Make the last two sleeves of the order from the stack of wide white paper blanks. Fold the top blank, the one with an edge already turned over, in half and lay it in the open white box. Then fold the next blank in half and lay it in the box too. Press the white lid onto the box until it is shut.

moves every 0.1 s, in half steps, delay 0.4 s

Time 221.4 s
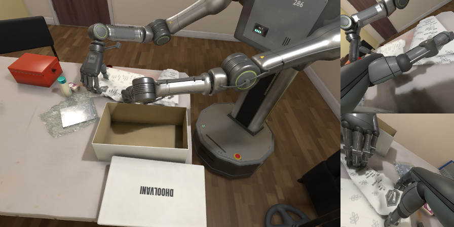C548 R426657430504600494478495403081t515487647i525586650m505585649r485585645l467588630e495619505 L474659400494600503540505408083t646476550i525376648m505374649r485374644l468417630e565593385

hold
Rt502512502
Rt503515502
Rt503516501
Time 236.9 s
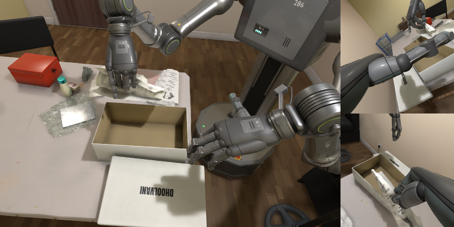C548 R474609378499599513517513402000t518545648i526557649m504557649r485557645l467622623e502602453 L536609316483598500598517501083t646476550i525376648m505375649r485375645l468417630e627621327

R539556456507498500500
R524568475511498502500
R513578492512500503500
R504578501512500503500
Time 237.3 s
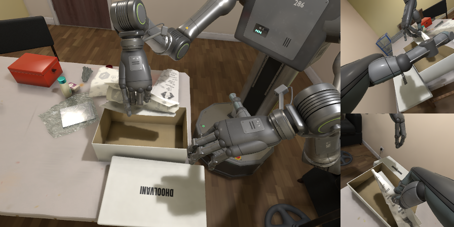C548 R486612364500599515520515403000t517545648i526557649m504557649r485557645l467622623e511601441 L536609316483598500598517501083t646476550i525376648m505375649r485375645l468417630e627621327

R502572504511500502500
R501564506511500502500
R501558503511500502500
R501554503511500502500
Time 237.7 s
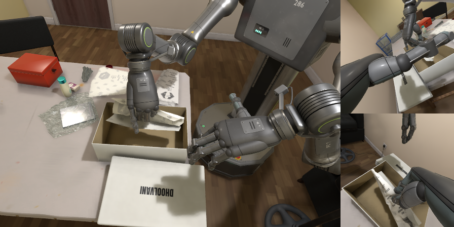C548 R490624359499598522521522405000t517545648i526557649m504557649r485557645l467622623e518603436 L536609316483598500598517501083t646476550i525376648m505375649r485375645l468417630e627621327

R501554503512500501500
R502554504512500501500
R502550504511500502500
R502546504511500502500
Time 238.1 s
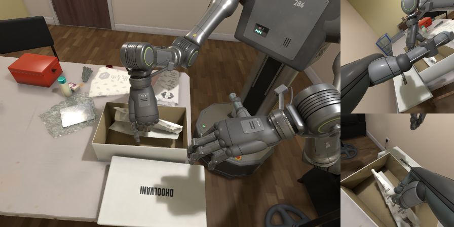C548 R490636359498596529520529406000t517545648i526557649m504557649r485557645l467622623e522606435 L536609316483598500598517501083t646476550i525376648m505375649r485375645l468417630e627621327

R501530503
hold
hold
hold
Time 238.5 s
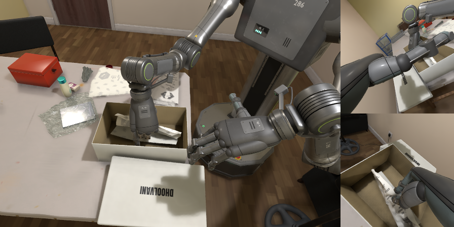C548 R490645360498593536520535409000t517545648i526557649m504557649r485557645l467622623e524607433 L536609316483598500598517501083t646476550i525376648m505375649r485375645l468417630e627621327

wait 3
R501500506
hold
hold
R499498504
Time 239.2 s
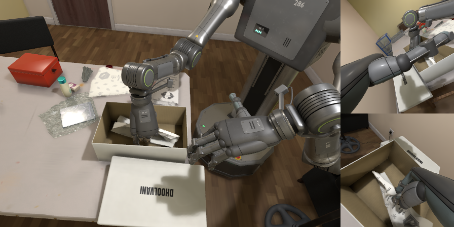C548 R490648360497593538520538409000t517545648i526557649m504557649r485557645l467622623e524606433 L536609316483598500598517501083t646476550i525376648m505375649r485375645l468417630e627621327

hold
hold
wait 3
R501494503496510499500t501512496i499496498m501499499r500503500l500499501
R499490502488518499500t501495500i500513503m500516503r498519503l500495503
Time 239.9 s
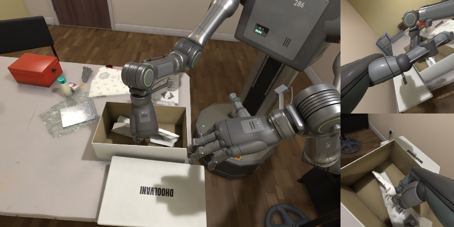C548 R490648360497593538520538409000t517545648i526557649m504557649r485557645l467622623e524607433 L536609316483598500598517501083t646476550i525376648m505375649r485375645l468417630e627621327

R499480502484524499500t500471501i501538504m500533503r498540502l500491504
R499472502484524499500t501461500i501544502m500544501r499541500l500489505
R499454502484520499500t500466499i499536499m500531498r500526498l501491504
R501444503487514498500i499521495m500517497r501509498l501496502
R501442503489510498500m500508498r502508499
R501448503493508500500
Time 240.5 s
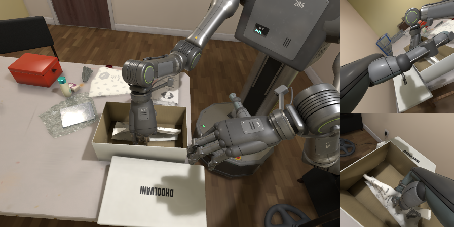C548 R490647360501594533512533406013t518539649i526566651m504572651r483575648l466617625e524610435 L536609316483598500598517501083t646476550i525376648m505375649r485375645l468417630e627621327

R501466503496506499500r501505499
hold
hold
R501496503
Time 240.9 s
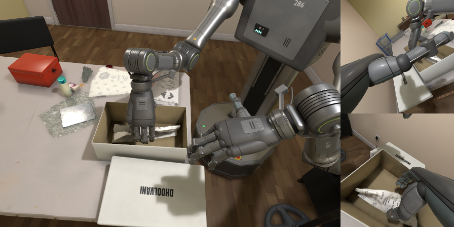C548 R490639359504597525503525403082t518505648i525605649m505604649r484602645l467609629e523612437 L536609316483598500598517501083t646476550i525376648m505375649r485375645l468417630e627621327

hold
hold
R501476503497502501500
R498452506493504500500t500497500i500503500m500503500r500504500l500503499
R494424513487504501500t500493500i500507500m500507500r500507500l500505498
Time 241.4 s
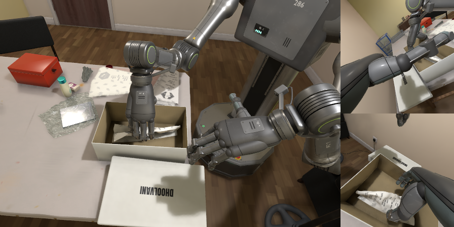C548 R490635359505597523500523403085t518504648i525607649m505607649r485607644l467610629e523611438 L536609316483598500598517501083t646476550i525376648m505375649r485375645l468417630e627621327

R486414524483506500500t500490500i500510500m500510500r500510500l500508497
R465430551486504500500t500489500i500511500m500511500r500510500l500508496
R442458579490504500500t500490499i500509499m500511500r500511500l500509496
R427486598494504498500t500493499i500507499
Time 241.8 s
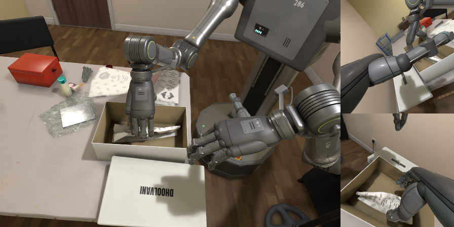C548 R489630359505598520499520402087t518503648i525608649m505608649r485609645l467611628e522611438 L536609316483598500598517501083t646476550i525376648m505375649r485375645l468417630e627621327

R419498605496502499500r500505500
R418504606496502499500
R418504606496502499500
R417506608496502499500
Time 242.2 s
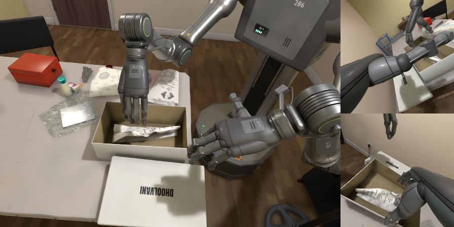C548 R483619368505599512496512401114t517490647i525621649m504622649r485622645l467620624e515610444 L536609316482598500598518501083t646476550i525376648m505375649r485375645l468417630e627621327

R417506608496502499500
R418506606496502499500
R423508607496502499500
R428514610494502501500
